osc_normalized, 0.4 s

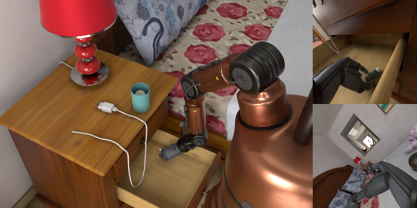R 554 -63 706, 30 94 16, 95 -30 -4, 81, tips 13 -10 103, 18 89 104, 3 90 105, -11 90 102. L 114 488 13, 26 38 -89, 88 -47 6, 16, tips 13 -19 105, 13 -59 105, 5 -37 62, -8 -34 56. Camera -761 30 1350, 60 35 -72, 49 -87 -1

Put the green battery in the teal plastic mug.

[0.000, 0.000, 0.000, 0.000, 0.000, 0.000, -1.00, 0.000, 0.000, 0.000, 0.000, 0.000, 0.000, 0.000, 0.000, 0.000, 0.000, 0.000, 0.000, 0.000, 0.000, 0.000, 0.000, 0.000, 0.000, 0.87, 0.003, -0.052, 0.005, 0.006, 0.055, 0.004, 0.000, 0.000, 0.000, 0.000, 0.000, 0.000]
